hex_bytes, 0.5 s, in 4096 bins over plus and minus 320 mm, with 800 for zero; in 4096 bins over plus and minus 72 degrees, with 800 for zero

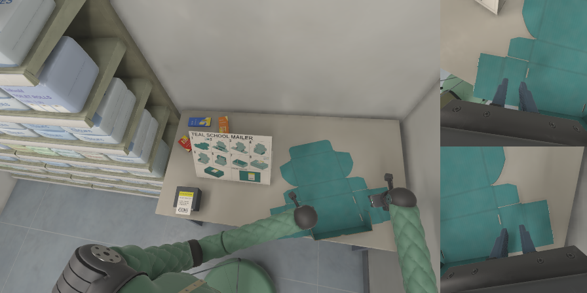R 448 1217 266, -4 97 26, 99 0 16, 24. L 115 1216 216, -4 97 25, 99 0 14, 24. Base. Camera 1325, -17 89 42, 98 19 0

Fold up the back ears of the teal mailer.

9D19359AF7EB69280CC759D26C99AF81568B7FAC758018007FF
